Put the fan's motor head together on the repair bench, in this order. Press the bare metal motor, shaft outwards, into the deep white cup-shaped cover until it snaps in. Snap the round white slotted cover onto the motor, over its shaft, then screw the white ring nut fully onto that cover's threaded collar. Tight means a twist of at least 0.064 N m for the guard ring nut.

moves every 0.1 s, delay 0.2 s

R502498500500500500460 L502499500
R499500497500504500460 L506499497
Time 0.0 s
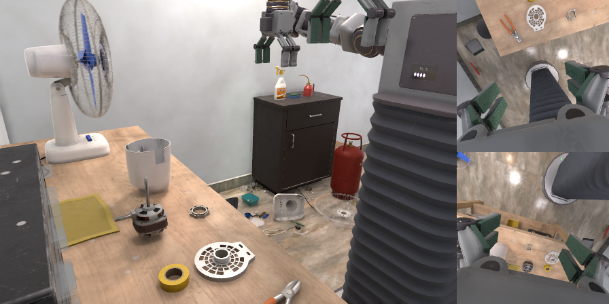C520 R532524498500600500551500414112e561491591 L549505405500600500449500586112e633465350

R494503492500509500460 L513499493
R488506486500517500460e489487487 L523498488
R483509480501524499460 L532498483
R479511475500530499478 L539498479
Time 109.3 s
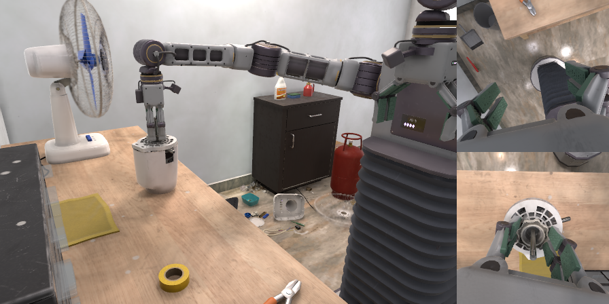C520 R443573485500600500526500403055e530522537 L580540388500600500449500586112e662505334

R501503500500508500500
R501503500500517499500
R502503501500528500500e499498495
R502503501500537500500
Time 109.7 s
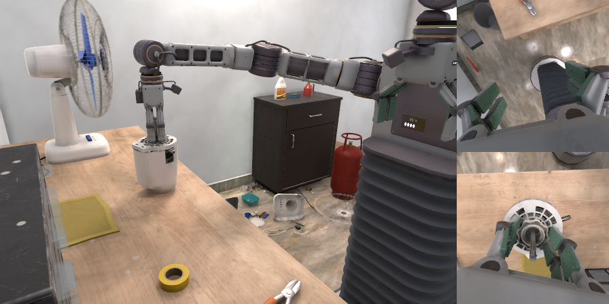C520 R443573485500600500514500401055e530523536 L580540388500600500449500586112e662505334

R502503501500541499500
R502503500500542499500
R502503500500541500500
R502502500500542500500
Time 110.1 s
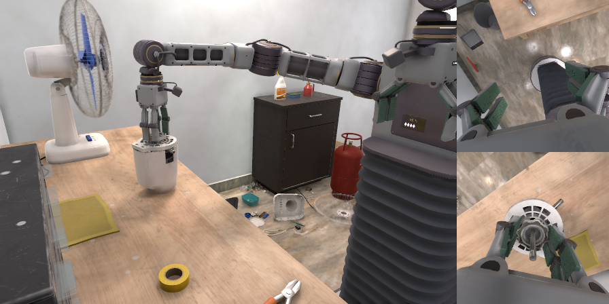C520 R443573485500600500466500406055e530521536 L580540388500600500449500586112e662505334

R502502501500542499500
R502502501500542499500
R502502500500542500500
R502502500500542500500
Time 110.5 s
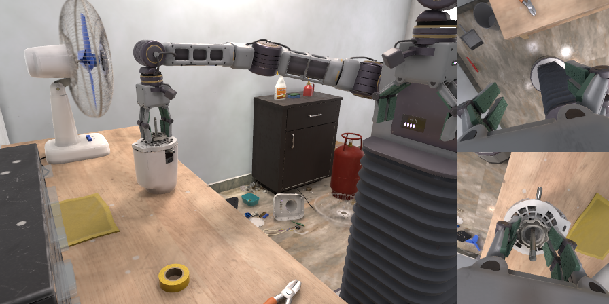C520 R443573485500600500419500442055e530521537 L580540388500600500449500586112e662505334

R502502501500541499500
R502502500500541499500e500498493
R502502500500542500500
R502502500500542500500
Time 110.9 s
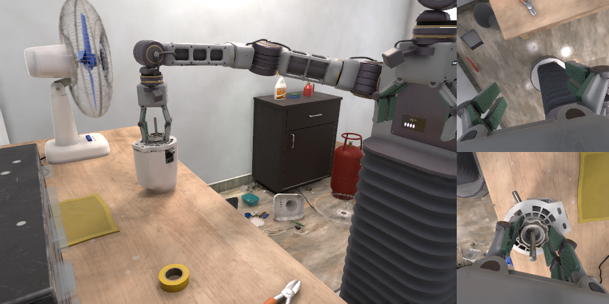C520 R443573485500600500400500498055e530521537 L580540388500600500449500586112e662505334

R502502500500542499500
R502502500500541499500
R502502500500541499500
R502502500500542499500
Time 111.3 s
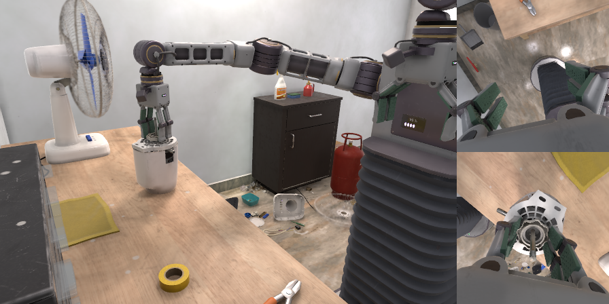C520 R443573485500600500417500555055e530520536 L580540388500600500449500586112e662505334

R502502500500542499500
R502502500500542499500
R502502500500543499500
R502502500500544500500e500498495
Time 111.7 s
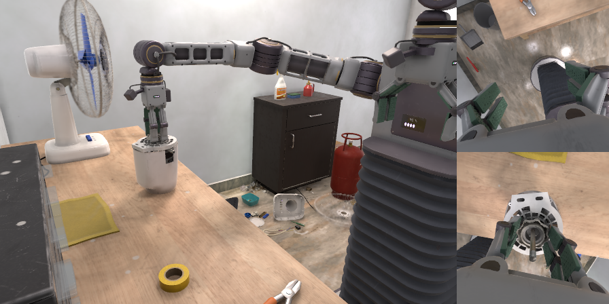C520 R443573485499600500463500593055e531520536 L580540388500600500449500586112e662505334

R502502500500543500500
R502502500500543499500
R502501500500544499500
R502501500500543500500
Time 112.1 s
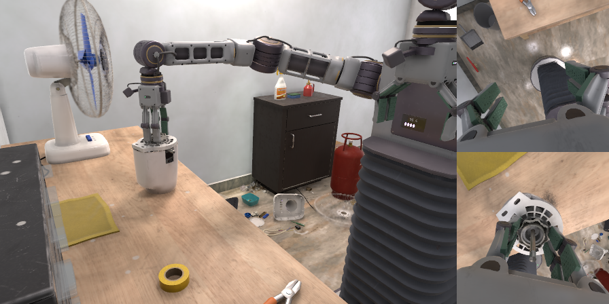C520 R443573485500600500525500597055e531518536 L580540388500600500449500586112e662505334

R502501500500543500500
R502501500500544500500
R502501500500544500500
R502501500500543500500
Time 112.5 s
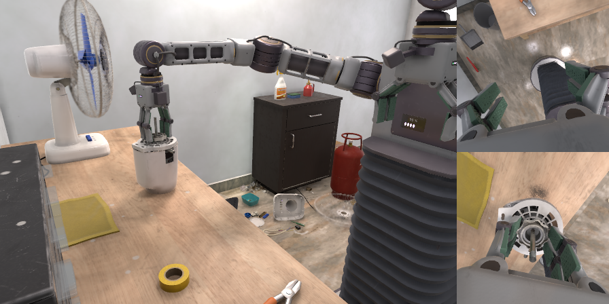C520 R443573485500600500577500564055e531518536 L580540388500600500449500586112e662505334

R502501500500543500500e500498494
R502501500500543500500
R502501500500543499500
R502501500500544499500
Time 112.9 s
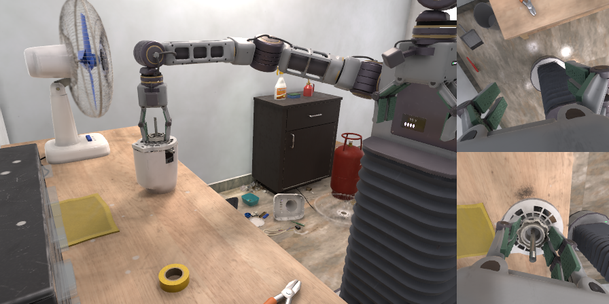C520 R443573485499600500600501507055e531517536 L580540388500600500449500586112e662505334

R502501500500539500500
R502501500500529500500
R502501500500518499513
R502501500500509499500
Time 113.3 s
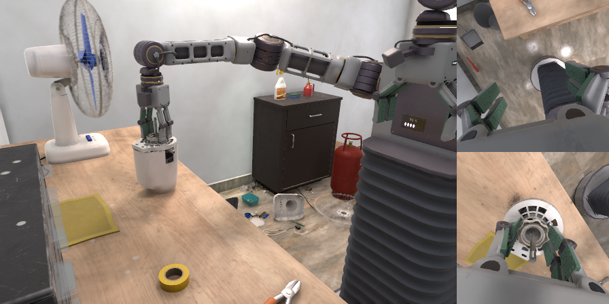C520 R443573485499600500587501451055e531516536 L580540388500600500449500586112e662505334

hold
hold
hold
hold
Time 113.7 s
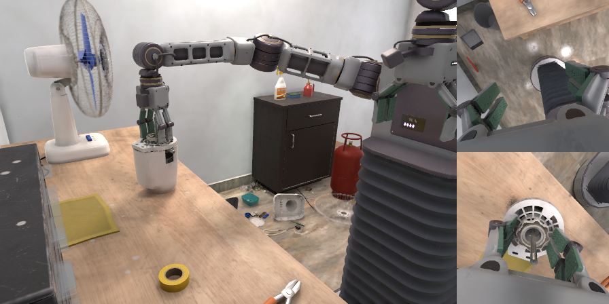C520 R442574485500600500581500441068e531517535 L580540388500600500449500586112e662505334

hold
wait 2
R502498500500486501500
R502498500500472501500
R502498500500463500500e498509495
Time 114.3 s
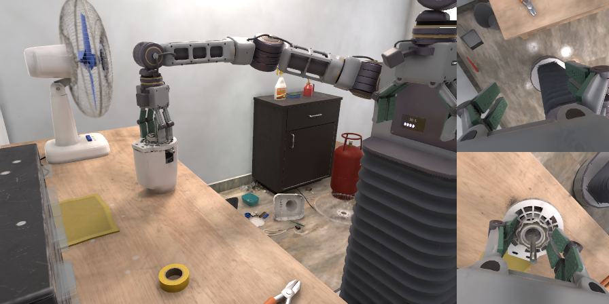C520 R443574485500600500581500441068e531517535 L580540388500600500449500586112e662505333

R502498501500460500500
R502498501500459500500
R502497500499458500500
R502498500499458500500
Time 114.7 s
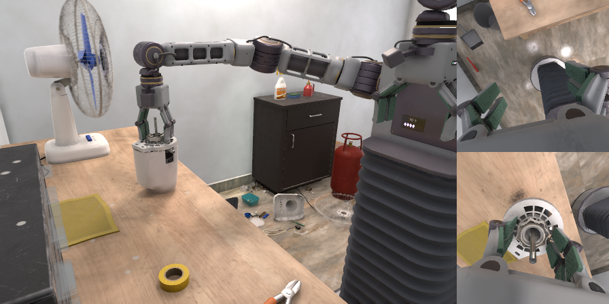C520 R443574485500600500599500486068e531518536 L580540388500600500449500586112e662505334

R502498500500458501500
R502498500500458501500
R502498500500458500500
R502499500500458500500
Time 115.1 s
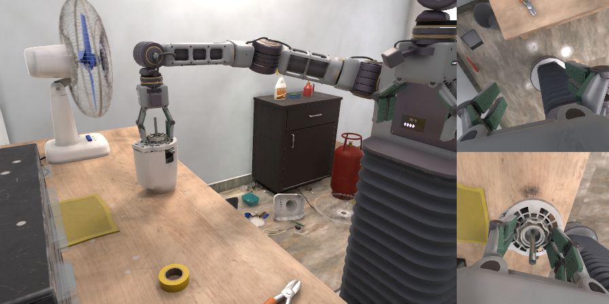C520 R443574485500600500589500546068e531520537 L580540388500600500449500586112e662505334

R502498499500458501500
R502498500500459501500
R502498500500459500500
R502498500500458500500
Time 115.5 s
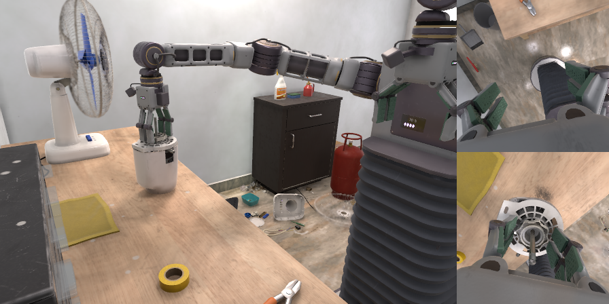C520 R443574485500600500545500589068e530521537 L580540388500600500449500586112e662505334

R502498500500458500500
R502498500500458500500
R502498500499459500500
R502498500499458501500
